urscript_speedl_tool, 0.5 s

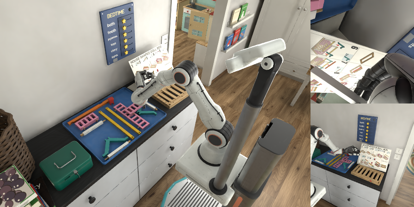R -7 889 1288, 68 2 73, -73 1 68, 12, tips 22 50 176, 33 83 178, 9 83 178, -14 61 80, -31 59 72. Base. Camera 1086, 1 67 75, 100 -2 0

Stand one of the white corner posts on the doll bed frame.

speedl(in_tool([0.017, -0.001, 0.000, 0.00, -0.01, -0.01]), a=5)
rq_move(255)
set_thumb([0.000, 0.000, 0.000])
set_index([0.000, 0.000, 0.000])
set_middle([0.000, 0.000, 0.000])
set_ring([0.000, 0.000, 0.000])
set_little([0.000, 0.000, 0.000])
set_base([0.000, 0.000, 0.000])
